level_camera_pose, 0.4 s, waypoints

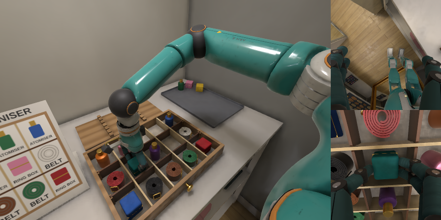R -108 431 309, -1 100 1, -65 -2 76, 42, tips 0 -30 145, 12 29 146, -12 29 146. L -171 261 -156, -1 100 0, 7 0 100, 126, tips 0 75 145, 12 -74 147, -12 -74 147. Base. Camera 1323, -1 58 81, 100 2 0
R473608327499600501435498576042t500500500i500500500m500500500 L457565211499600500507500600126t500500500i500500500m500500500 B500500500

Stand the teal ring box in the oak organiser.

R473608327499600501435498576047t500498500i500503500m500503500
